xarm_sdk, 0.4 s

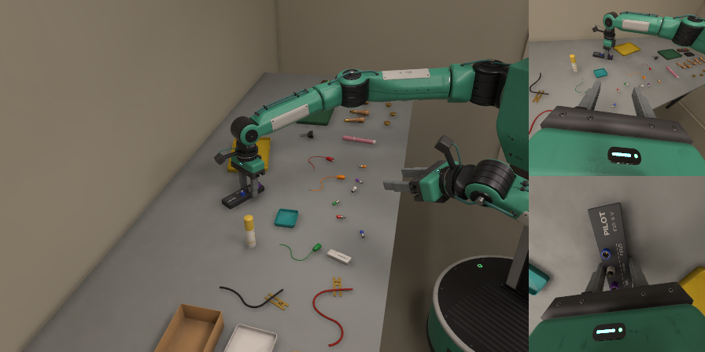R 752 -566 15, 5 1 -100, 12 -99 0, 43. L 617 -100 243, 13 -92 -37, -99 -14 0, 59. Camera 1309 458 832, -43 -71 -55, -83 55 -7
right.set_servo_cartesian([751.6, -566.1, 15.0, -179.8, -2.9, 6.9])
right.set_gripper_position(331)
left.set_servo_cartesian([617.2, -100.4, 243.1, -179.4, -68.1, -82.7])
left.set_gripper_position(460)

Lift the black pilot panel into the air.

right.set_servo_cartesian([750.9, -565.1, 35.2, -179.9, -2.9, 6.9])
right.set_gripper_position(258)
left.set_servo_cartesian([617.0, -100.3, 243.2, -179.4, -68.1, -82.8])
